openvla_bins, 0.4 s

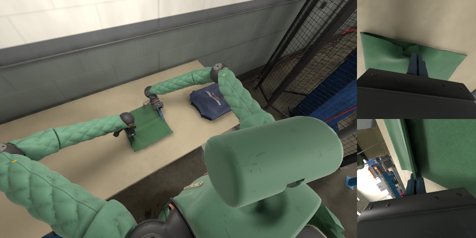R -118 -4 1199, 39 91 15, -41 3 91, 3. L -327 97 1094, -18 44 88, -54 -79 29, 2. Base. Camera 1828, 9 -56 -82

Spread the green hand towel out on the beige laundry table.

128 128 129 128 128 128 0 129 135 133 132 125 131 0 128 128 128
